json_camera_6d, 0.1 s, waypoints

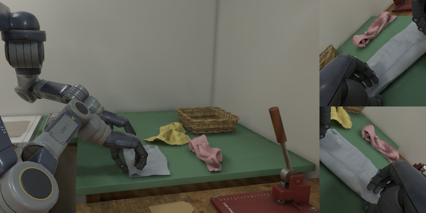R -85 176 893, 21 92 34, 88 -33 35, 22, tips 15 28 125, 21 65 126, 4 65 126, -12 65 121, -27 67 110. L -128 138 1056, 24 95 19, -97 23 4, 22, tips 15 -28 125, 21 -65 126, 4 -66 125, -12 -66 122, -27 -68 109. Base. Camera 385, 2 -98 -21
{"right": {"position": [-0.085, 0.176, 0.893], "rotation": [-0.431, -0.222, 0.874, 0.878, -0.326, 0.350], "gripper": 0.022, "thumb": [0.015, 0.028, 0.125], "index": [0.021, 0.065, 0.126], "middle": [0.004, 0.065, 0.126], "ring": [-0.012, 0.065, 0.121], "little": [-0.027, 0.067, 0.110]}, "left": {"position": [-0.128, 0.138, 1.056], "rotation": [0.007, 0.198, -0.980, -0.971, 0.235, 0.041], "gripper": 0.022, "thumb": [0.015, -0.028, 0.125], "index": [0.021, -0.065, 0.126], "middle": [0.004, -0.066, 0.125], "ring": [-0.012, -0.066, 0.122], "little": [-0.027, -0.068, 0.109]}, "base": [0.000, 0.000, 0.000]}

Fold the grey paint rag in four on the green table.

{"right": {"position": [-0.086, 0.159, 0.889], "rotation": [-0.431, -0.222, 0.874, 0.878, -0.328, 0.350], "gripper": 0.031, "thumb": [0.015, 0.022, 0.124], "index": [0.021, 0.069, 0.126], "middle": [0.004, 0.069, 0.126], "ring": [-0.012, 0.070, 0.121], "little": [-0.027, 0.072, 0.110]}, "left": {"position": [-0.130, 0.123, 1.053], "rotation": [0.006, 0.199, -0.980, -0.971, 0.235, 0.041], "gripper": 0.030, "thumb": [0.015, -0.025, 0.125], "index": [0.021, -0.068, 0.126], "middle": [0.004, -0.070, 0.126], "ring": [-0.012, -0.070, 0.122], "little": [-0.027, -0.072, 0.109]}, "base": [0.000, 0.000, 0.000]}
